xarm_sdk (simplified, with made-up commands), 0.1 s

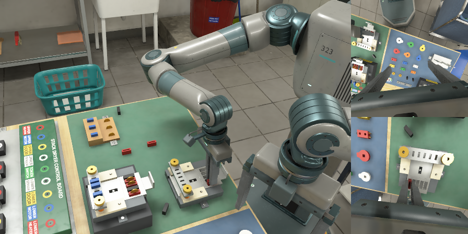R 499 -149 46, 1 12 -99, -44 -89 -11, 10. L 682 93 294, 0 0 -100, 0 100 0, 128. Base. Camera 1069 153 845, -58 -48 -66, -67 74 5
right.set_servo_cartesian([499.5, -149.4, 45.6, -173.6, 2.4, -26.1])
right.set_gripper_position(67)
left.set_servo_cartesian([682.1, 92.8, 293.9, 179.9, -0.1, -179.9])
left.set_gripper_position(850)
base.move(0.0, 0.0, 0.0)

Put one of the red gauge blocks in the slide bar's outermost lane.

right.set_servo_cartesian([499.8, -147.6, 42.4, -179.7, 0.1, -26.2])
right.set_gripper_position(1)
left.set_servo_cartesian([682.5, 93.3, 293.8, 179.9, -0.1, -179.9])
base.move(0.1, -0.1, 0.0)
